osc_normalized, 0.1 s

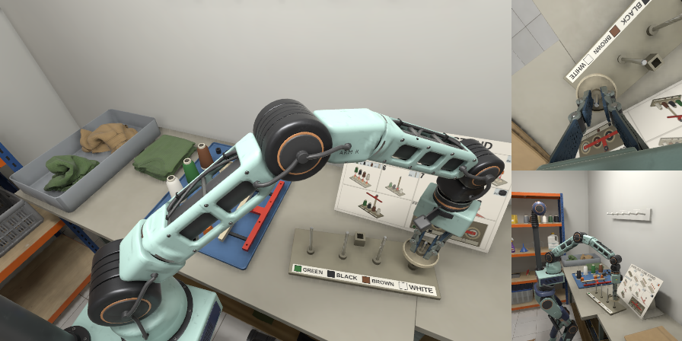R 354 -538 109, 0 0 -100, 44 90 0, 19. Base. Camera -94 -318 757, 67 29 -68, 29 -95 -11

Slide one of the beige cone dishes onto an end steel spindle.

[0.000, 0.000, -0.090, 0.000, 0.000, 0.000, 1.00, 0.000, 0.000, 0.000]
